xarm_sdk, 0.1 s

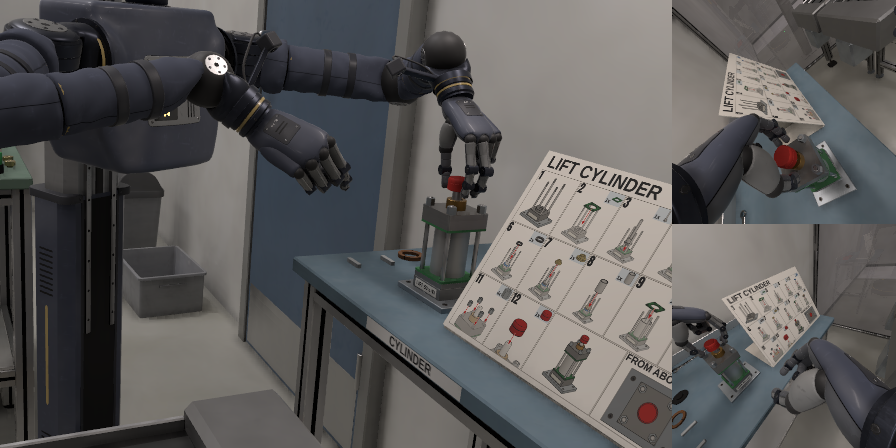R 494 -64 205, 12 70 -71, 99 -17 0, 11, tips 15 28 124, 15 65 125, 6 43 74, -10 40 66, -21 39 60. L 593 151 189, 0 0 -100, -87 49 0, 48, tips 15 -15 124, 24 -78 125, 7 -78 125, -10 -40 61, -21 -39 56. Base. Camera 1055 -956 427, -51 82 -26, 84 54 9
right.set_servo_cartesian([494.4, -63.7, 205.4, 180.0, -45.1, 80.5])
right.set_gripper_position(100)
right.move_thumb(14.7, 27.9, 124.4)
right.move_index(15.0, 65.1, 125.0)
right.move_middle(6.2, 43.2, 73.9)
right.move_ring(-9.6, 40.1, 65.7)
right.move_little(-20.9, 39.2, 59.5)
left.set_servo_cartesian([592.6, 150.6, 189.3, -180.0, 0.0, -119.7])
left.set_gripper_position(421)
left.move_thumb(15.1, -15.4, 123.9)
left.move_index(23.9, -77.7, 125.1)
left.move_middle(6.6, -78.2, 124.9)
left.move_ring(-9.8, -40.4, 61.4)
left.move_little(-21.5, -39.0, 56.2)
base.move(0.0, 0.0, 0.0)

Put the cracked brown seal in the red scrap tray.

right.set_servo_cartesian([494.3, -63.6, 205.3, 180.0, -45.1, 80.5])
right.set_gripper_position(102)
right.move_thumb(14.8, 27.8, 124.4)
right.move_index(14.9, 65.0, 125.0)
right.move_middle(6.6, 43.4, 73.5)
right.move_little(-21.6, 39.3, 59.5)
left.set_servo_cartesian([592.5, 150.7, 189.4, -180.0, 0.0, -119.7])
left.set_gripper_position(427)
left.move_thumb(15.3, -15.2, 123.9)
left.move_index(23.9, -77.8, 125.1)
left.move_middle(6.6, -78.4, 124.9)
left.move_ring(-9.8, -40.4, 63.0)
left.move_little(-21.6, -39.1, 58.2)
